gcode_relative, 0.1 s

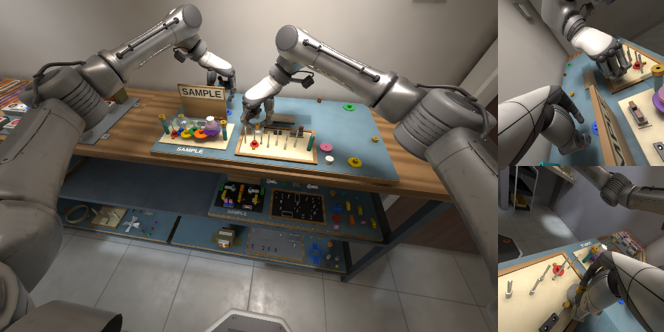R 658 70 908, 0 -1 -100, -39 92 -1, 4, tips 17 37 121, 19 67 122, 7 47 77, -10 44 69. L 771 205 933, 0 0 -100, -26 97 0, 12, tips 15 -31 134, 16 -71 135, 7 -47 80, -11 -43 71. Base. Camera 137 13 1296, 67 11 -74, 16 -99 0

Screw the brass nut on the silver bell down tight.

T1 G91 G1 X0.0 Y0.0 Z0.0 A-0.1 B-0.1 C-11.6 S0.0
T1 M100 (middle) 0.0 0.0 -1.3
T1 M100 (ring) 0.0 0.0 -1.2
T2 G91 G1 X0.0 Y0.0 Z0.0 A0.0 B0.0 C0.0 S12.0
